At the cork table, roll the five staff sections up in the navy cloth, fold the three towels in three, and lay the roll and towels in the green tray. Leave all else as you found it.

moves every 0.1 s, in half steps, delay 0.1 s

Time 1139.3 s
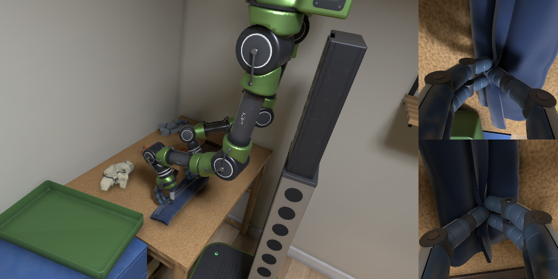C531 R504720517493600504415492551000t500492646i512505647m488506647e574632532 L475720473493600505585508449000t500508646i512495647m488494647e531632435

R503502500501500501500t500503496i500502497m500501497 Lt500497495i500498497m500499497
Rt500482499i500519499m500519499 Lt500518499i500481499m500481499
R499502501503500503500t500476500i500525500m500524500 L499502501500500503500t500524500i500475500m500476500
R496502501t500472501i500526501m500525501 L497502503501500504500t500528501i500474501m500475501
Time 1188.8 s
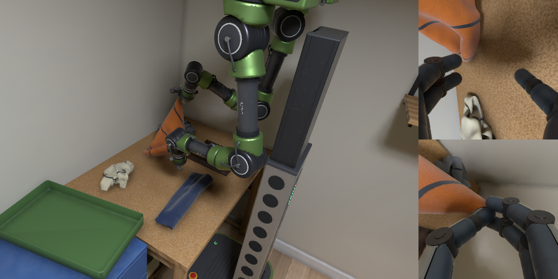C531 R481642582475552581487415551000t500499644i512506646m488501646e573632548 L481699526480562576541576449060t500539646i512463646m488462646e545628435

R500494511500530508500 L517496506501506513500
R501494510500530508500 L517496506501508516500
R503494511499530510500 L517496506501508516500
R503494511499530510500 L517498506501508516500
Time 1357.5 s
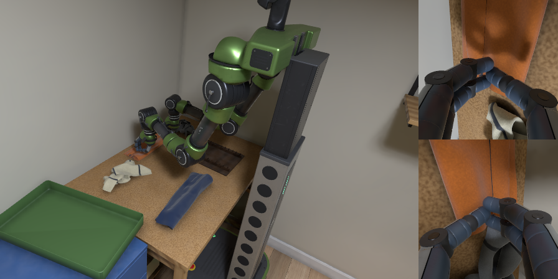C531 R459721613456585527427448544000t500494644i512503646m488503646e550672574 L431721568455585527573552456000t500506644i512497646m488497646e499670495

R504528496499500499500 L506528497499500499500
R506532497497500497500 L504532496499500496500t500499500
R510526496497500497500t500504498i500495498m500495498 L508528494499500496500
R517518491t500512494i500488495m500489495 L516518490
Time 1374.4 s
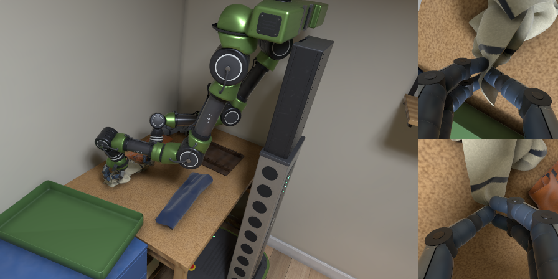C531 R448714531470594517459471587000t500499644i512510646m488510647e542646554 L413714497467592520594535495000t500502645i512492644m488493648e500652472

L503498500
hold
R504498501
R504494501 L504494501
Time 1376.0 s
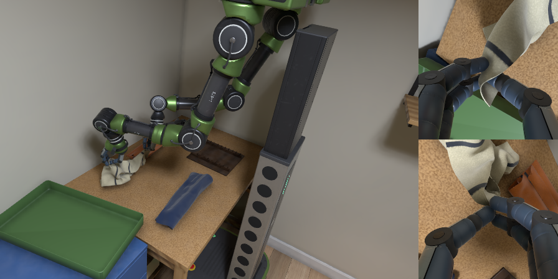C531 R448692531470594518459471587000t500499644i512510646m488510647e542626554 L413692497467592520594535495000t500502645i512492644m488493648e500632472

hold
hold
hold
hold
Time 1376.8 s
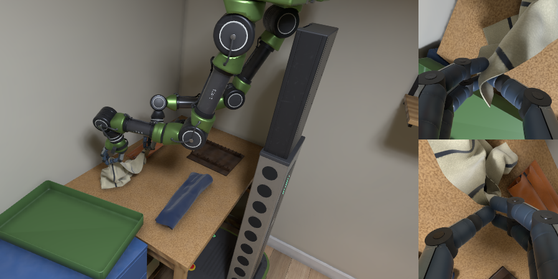C531 R448692531470594518459470586000t500499644i512510646m488510647e542624554 L413691498467592520594535495000t500502645i512492644m488493648e501629472

R506478506513494504500 L507480501499504513500
R507468507518494507500 L510470501499506518500
R509462511523492508500 L511460503499510524500
R509456511527492510500 L514454503497510525500
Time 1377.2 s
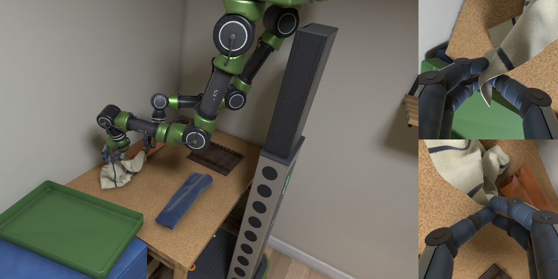C531 R449687533466590526457461581000t500499644i512510646m488510647e544625553 L414687498459589521589544491000t500502645i512492644m488493648e506631471

R507452513530490510500 L514452503499510527500
R507450513530490510500 L513450501499510527500
R509448514528490508500 L514450503499510527500
R509446514528490508500 L513446504497510528500
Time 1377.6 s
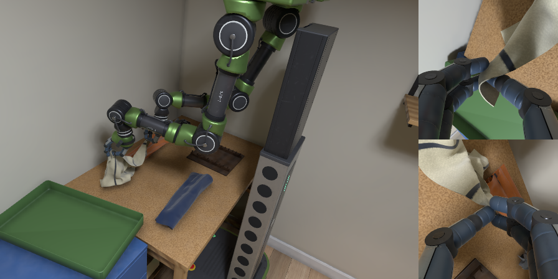C531 R449679535459583538455445571000t500499644i512510646m488510647e547626552 L416679498447581523581557485000t500502645i512492644m488493648e515632469

R509444514530490510500 L513444504497510528500
R509444517530490510500 L514444506497510528500
R509442517530490510500 L516444504499510527500
R509442520528490511500 L516442504499510527500
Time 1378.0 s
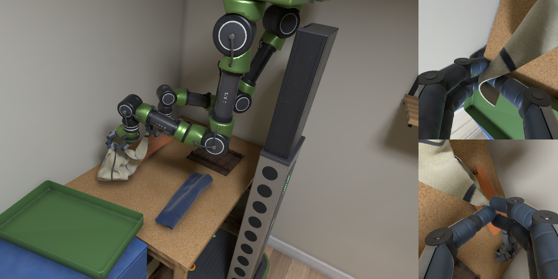C531 R450670537453574548455433559000t500499644i512510646m488510647e549626551 L417670499437573525571568481000t500502645i512493644m488493648e521632468

R510440518527488513500 L514440503500510525500
R509440520524488513500 L516438504503510525500
R510436521521484515500 L516436504506512525500
R510434524518482518500 L517434506509512525500
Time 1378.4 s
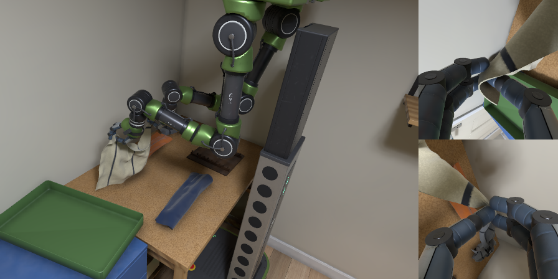C531 R451659541443562555456421543000t500499644i512510646m488510647e553628551 L419659499427562530557579477000t500502645i512493644m488493648e531632465

R510432524517480520500 L516432507510514524500
R510430527514480520500 L516428507511514523500
R510428527514480520500 L516426507511514523500
R509428528516482518500 L517428506510512521500
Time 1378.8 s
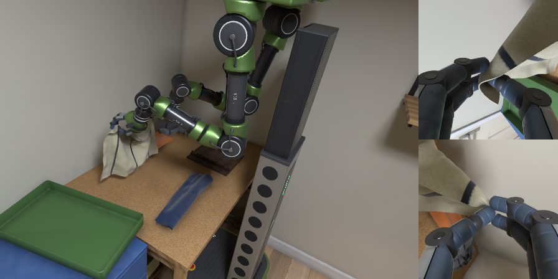C531 R452647545430550552461413531000t500499644i512510646m488510646e560630554 L421646501423549540544587478000t500502645i512493644m488493648e537631464

R509432525516484518500 L516432507509512520500
R507442521513486515500 L513442504507510516500
R507458516509490511500 L510458504507508513500
R504472510 L507474501
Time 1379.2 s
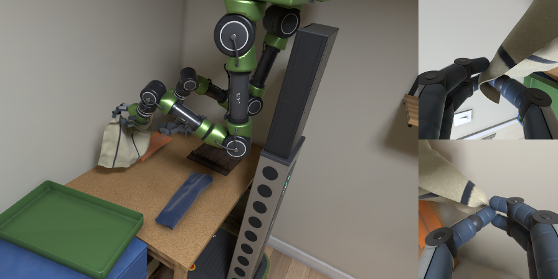C531 R453637549422540549466408521000t500499644i512510646m488510646e564630556 L423637502421540546535592480000t500502645i512493644m488493648e540630464

R503486506503498503500 L504486501
hold
R503498500501500501500
hold
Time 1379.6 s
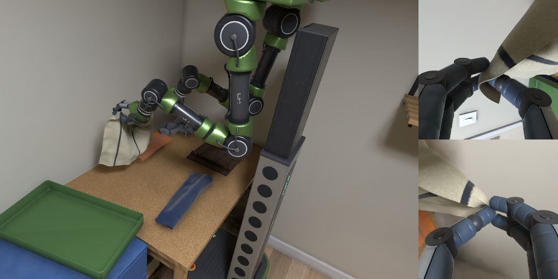C531 R453635550421538548468407519000t500499644i512510646m488510646e565631556 L423635502421538548532593481000t500502645i512493644m488493648e540630464

hold
hold
hold
hold
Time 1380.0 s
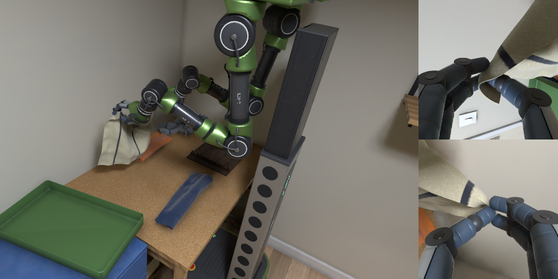C531 R453635550421537548468407519000t500499644i512510646m488510646e565631556 L423635502421538548532593481000t500502645i512493644m488493648e540630464

hold
hold
hold
hold
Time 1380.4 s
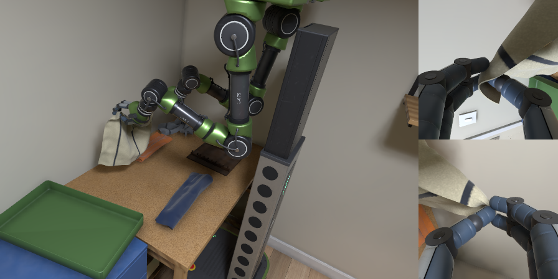C531 R453635550421537548468407519000t500499644i512510646m488510646e565631556 L423635502421538548532593481000t500502645i512493644m488493648e540630464

hold
hold
hold
hold
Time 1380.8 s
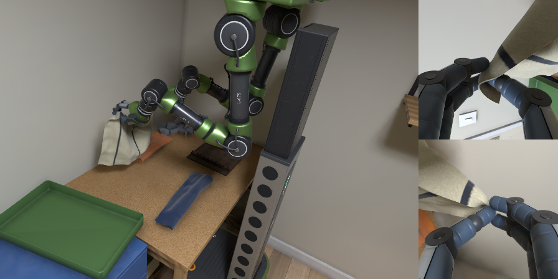C531 R453635550421537548468407519000t500499644i512510646m488510646e565631556 L423635502421538548532593481000t500502645i512493644m488493648e540630464

hold
hold
hold
hold
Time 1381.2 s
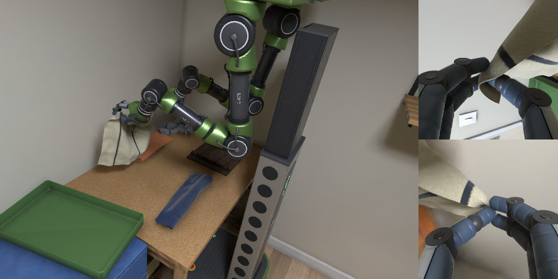C531 R453635550421537548468407519000t500499644i512510646m488510646e565631556 L423635502421538548532593481000t500502645i512493644m488493648e540630464

hold
hold
hold
hold
hold
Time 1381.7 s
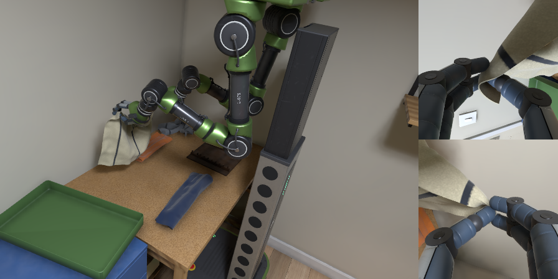C531 R453635550421537548468407519000t500499644i512510646m488510646e565631556 L423635502421538548532593481000t500502645i512493644m488493648e540630464

hold
hold
hold
hold
hold
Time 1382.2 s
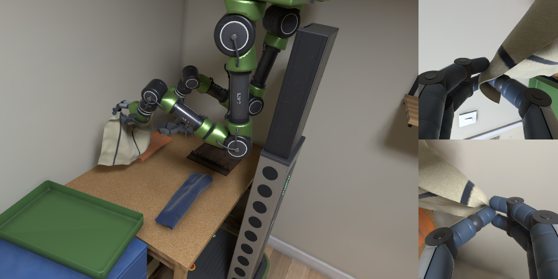C531 R453635550421537548468407519000t500499644i512510646m488510646e565631556 L423635502421538548532593481000t500502645i512493644m488493648e540630464

hold
hold
hold
hold
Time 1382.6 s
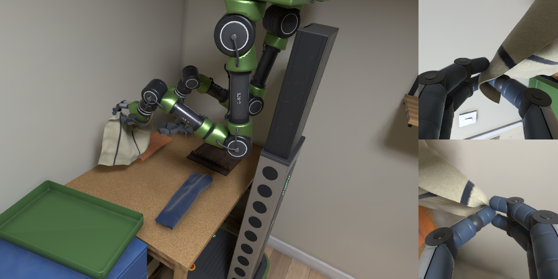C531 R453635550421537548468407519000t500499644i512510646m488510646e565631556 L423635502421538548532593481000t500502645i512493644m488493648e540630464

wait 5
R504500504 L506498500
R509500508 L507500501
R516502518 L510502504
R523504525499500499500 L510504507
R528506534 L511506508
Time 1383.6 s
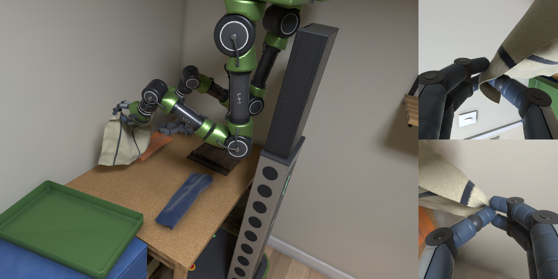C531 R453635551421537548468407519000t500499644i512510646m488510646e566631557 L424635502421538548532593481000t500502645i512493644m488493648e541630464

R533508541 L513506510499500499500
R534508542 L516508510
R534508545499500499500 L516508510
R534508542 L516508510499500499500
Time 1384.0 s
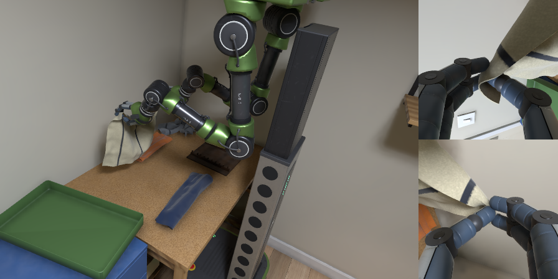C531 R459637558421539548467408520000t500499644i512510646m488510646e574632560 L426637504421539548533592480000t500502645i512493644m488493648e543630463

R534508542 L514508511
R534508542 L516508510
R534508542499500499500 L514508508499500499500
R531508539 L514506508
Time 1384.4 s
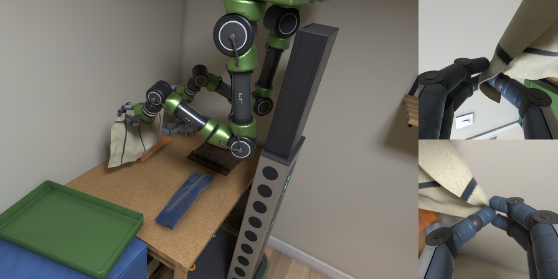C531 R464638565421539547467408521000t500499644i512510646m488510646e579632562 L427638505421539547534592480000t500502645i512493644m488493648e544629462

R528506534 L511504508
R521504527 L509504506
R516502518 L507502504
R509502508501500499500 L504502501
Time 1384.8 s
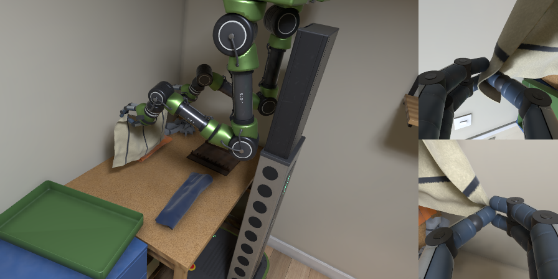C531 R469639571421540547466408521000t500499644i512510646m488510646e586632563 L429639507422540547534592479000t500502645i512493644m488493648e545629461

hold
hold
hold
R503498500
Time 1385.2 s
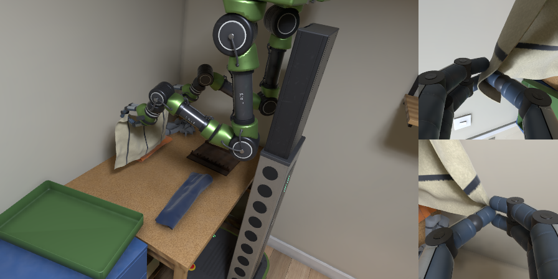C531 R469640572422541547465409521000t500499644i512510646m488510646e586632563 L430640507422540547534592479000t500502645i512493644m488493648e545629461

hold
hold
hold
hold
hold
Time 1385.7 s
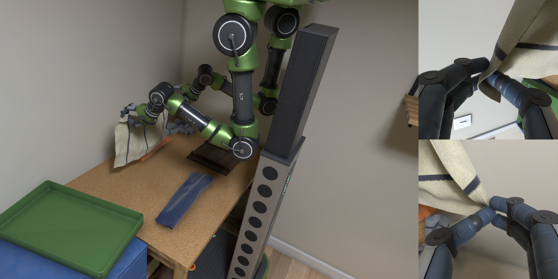C531 R469640572422541547465409521000t500499644i512510646m488510646e586632563 L430640507422540547534592479000t500502645i512493644m488493648e545629461

hold
hold
hold
B498504500
B491514500
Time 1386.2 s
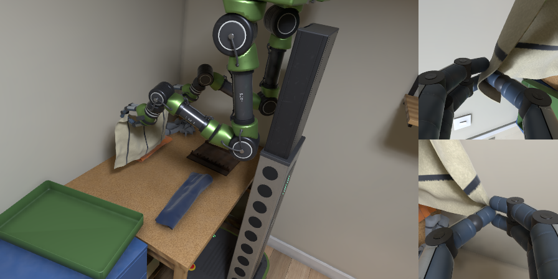C531 R469640572422541547465409521000t500499644i512510646m488510646e586632563 L430640507422540547534592479000t500502645i512493644m488493648e545629461

B482527500
L503498486501500499500 B475537500
L503498480 B472541501
B474539501
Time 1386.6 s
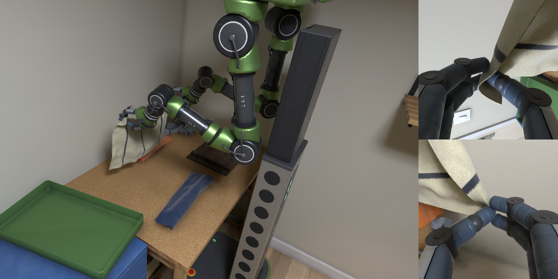C531 R470640559422541547465409521000t500499644i512510646m488510646e587632546 L430639493422541547535591479000t500502645i512493644m488493648e547629444

B480530500
B489517500
hold
hold
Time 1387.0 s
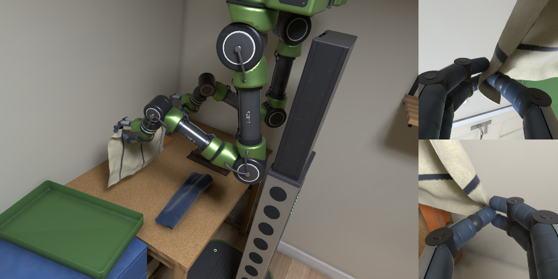C531 R470639541422540547465408520000t500499644i512510646m488510646e587632536 L431639476422540548535592480000t500502645i512493644m488493648e546629433

hold
hold
hold
hold
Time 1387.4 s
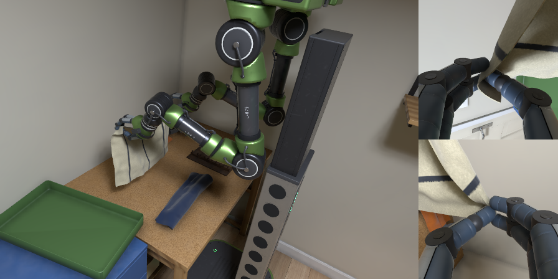C531 R470640547422541547465409521000t500499644i512510646m488510646e587632536 L431640482422541547535591479000t500502645i512493644m488493648e546629434

hold
hold
hold
hold
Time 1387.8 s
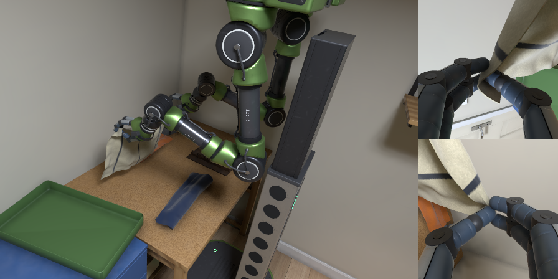C531 R470639544422540547465409520000t500499644i512510646m488510646e587632536 L431639479422541547535591480000t500502645i512493644m488493648e546629433

hold
hold
hold
hold
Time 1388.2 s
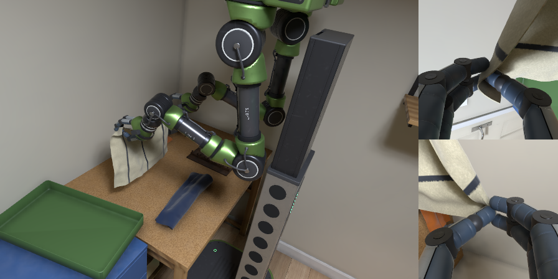C531 R470640545422541547465409521000t500499644i512510646m488510646e587632536 L431640480422541547535591479000t500502645i512493644m488493648e546629434

hold
hold
hold
hold
